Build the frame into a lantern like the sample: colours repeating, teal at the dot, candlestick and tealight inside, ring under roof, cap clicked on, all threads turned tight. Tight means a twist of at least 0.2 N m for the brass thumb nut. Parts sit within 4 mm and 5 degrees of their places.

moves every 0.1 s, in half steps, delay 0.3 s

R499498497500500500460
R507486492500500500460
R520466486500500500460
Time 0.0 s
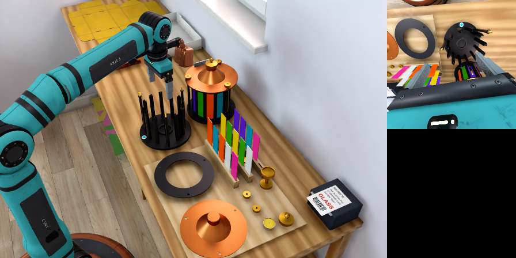C543 R466703517500600500444500583110

R548460468500502500477
R584470447500506500500
R614492427500510500500
R630514418500512500500
R635530414500512500500
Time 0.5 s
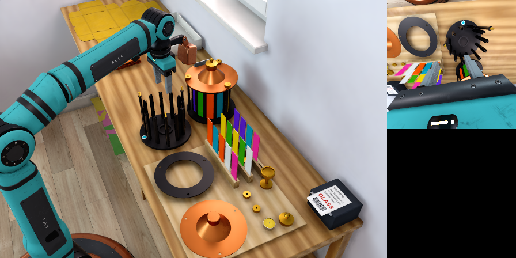C543 R472698513500600500445500583060

R635540414500512500500
R636546412499512497500
R635552414499512497500
R635554414499512497500
R635554414498512499500
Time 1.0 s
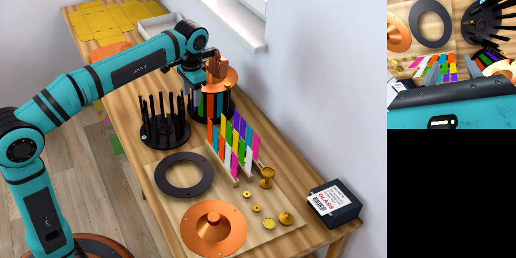C543 R499703497499600501452499588060

R634556415498512499500
R634558415498512499500
R630564418499514497500
R627570419499514497500
R623580423498514499500
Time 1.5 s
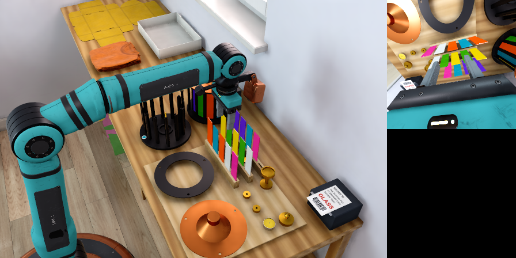C543 R525714481499600500459499591060

R616590426498512499500
R600600438498510499500
R577606450499508497500
R551596467499506497500
R526578483
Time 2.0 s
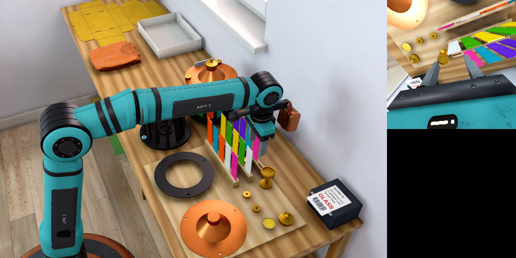C543 R549731466499600500468500595060

R511552493
hold
R498510499500500500500
hold
hold
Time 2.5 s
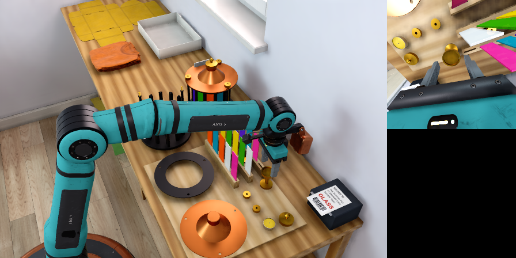C543 R556745461500600500470500595060

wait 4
R496494502
hold
hold
hold
R496498500
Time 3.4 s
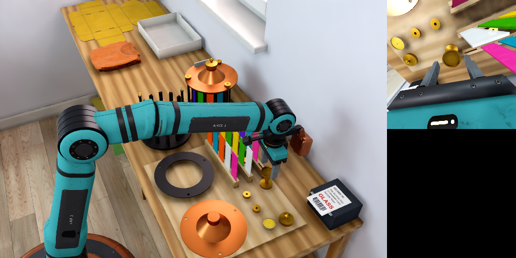C543 R556746461500600500470500595060

R496508500
R496518500
R496524500
R498522499
R498514499
hold
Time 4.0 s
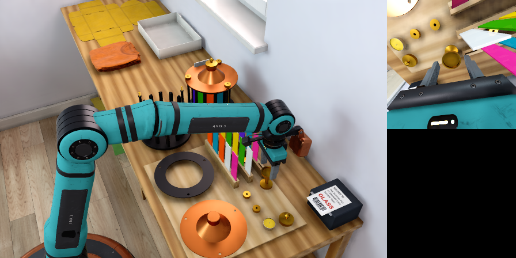C543 R556748461500600500470500595060

R497502501
hold
hold
hold
R497496501500500500460
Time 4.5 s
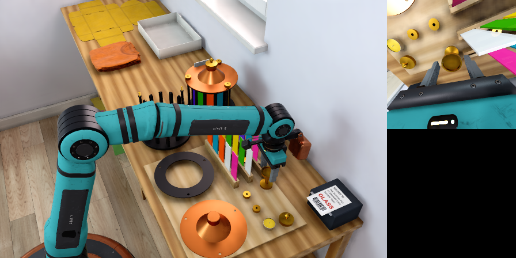C543 R556750461500600500470500595060

R497496501500500500460
R497496501500500500460
R497496501500500500490
R497492501500500500490
R497474501500500500490
R497446501
R498408499
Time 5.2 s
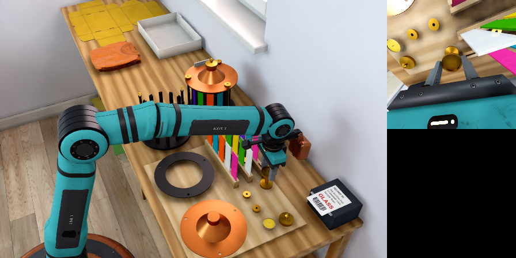C543 R556750461500600500470500595046

R497376501501504498500
R491356504501506498500
R483350509500508500500
R468352523500508500500
R451362537500508500500
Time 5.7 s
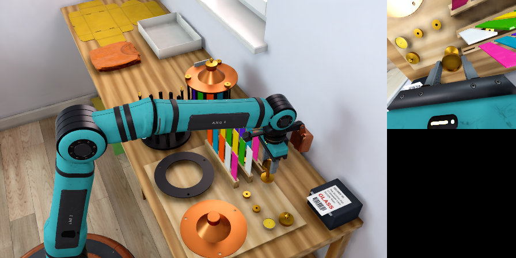C543 R556736461500600500471500596046

R427384555500510500500
R406408568500510500500
R390438582500510500500
R382460589500510500500
R377474591500510500500
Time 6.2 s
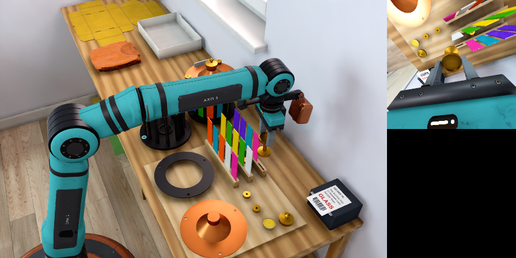C543 R548710468500600500477500597046

R376480592500508500500
R376484592500508500500
R375486594502508501500
R375486594502510501500
R375486594502510501500
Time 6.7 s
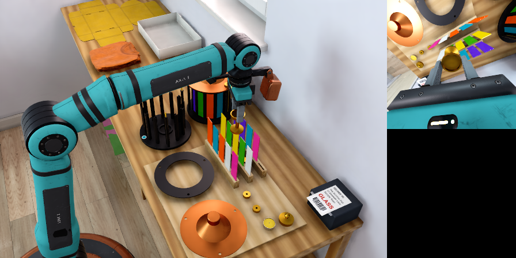C543 R525703485501600500483500599046

R376486592500510500500
R376486592500510500500
R376486592502510501500
R375488594502510501500
R375488594502508501500
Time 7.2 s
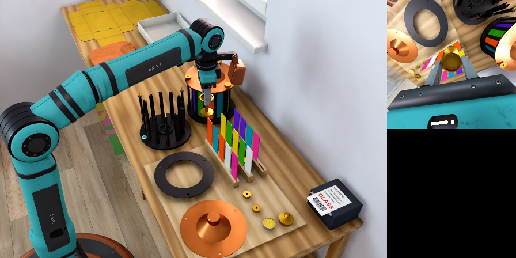C543 R500701504501600500490500599046

R377492593501508503500
R386502587501508503500
R399514576
R425526554
R453530533
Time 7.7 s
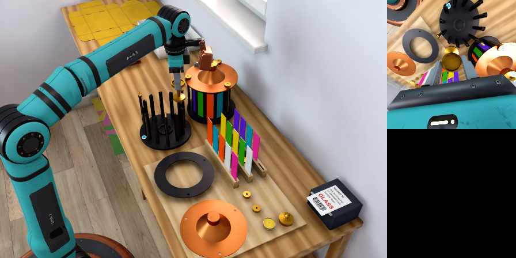C543 R476699523500600500496500600046

R477524517
R490514506
hold
hold
hold
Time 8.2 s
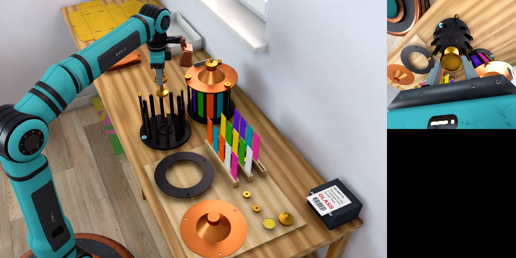C543 R464704532500600500498500600046

hold
hold
hold
R500496496
R501496494
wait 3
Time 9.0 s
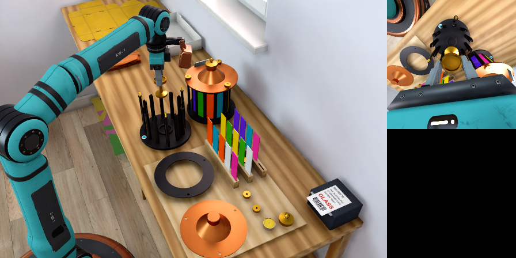C543 R464704532500600500498500600046

hold
R499524497
R498554499
R500590500
R500610500
R501622498
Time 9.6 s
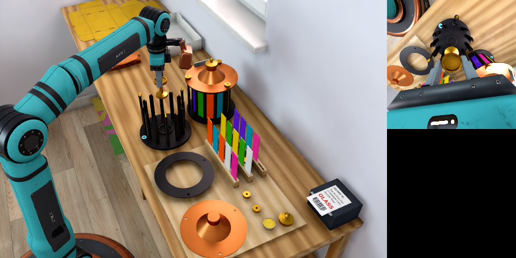C543 R464708531500600500498500600046

R499626497
R499624497
R499616497
R499592497
R499566497
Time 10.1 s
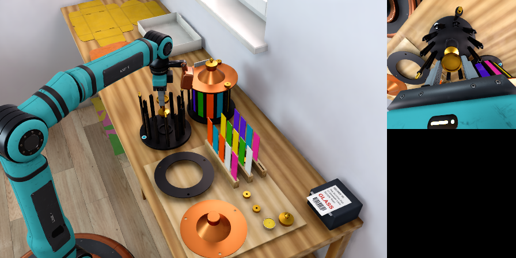C543 R465732532499600500498500600046

R498538499
hold
hold
R499498497
hold
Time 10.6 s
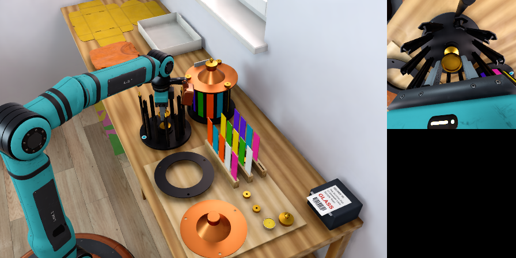C543 R465746532500600500498500600046

hold
R499498497
R499500497
R499504497
R499508497
R498510499
R498512499
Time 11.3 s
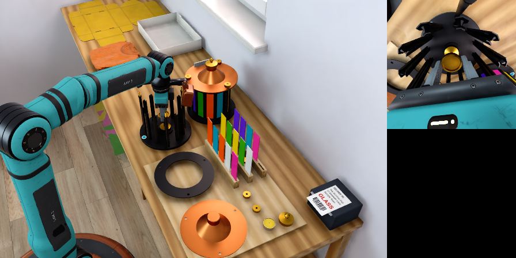C543 R465746532500600500498500600046

R498510499
hold
hold
hold
R499500497500500500514
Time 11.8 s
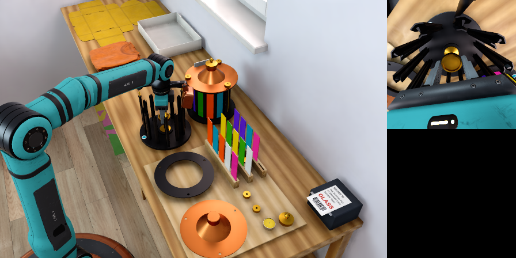C543 R464749532500600500498500600046

hold
hold
hold
R499488497
R501462498
